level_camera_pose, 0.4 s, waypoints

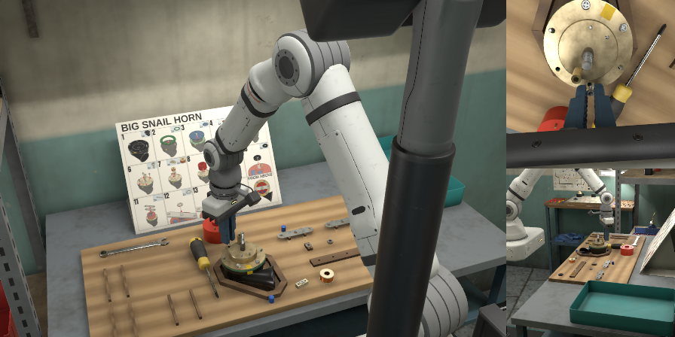R -69 746 987, 1 100 0, -63 0 -78, 8. Base. Camera 1704, -1 50 87, 100 1 0
R483686497501600500437500422008 B500500500

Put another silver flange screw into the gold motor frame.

R483689497500600500437500422006
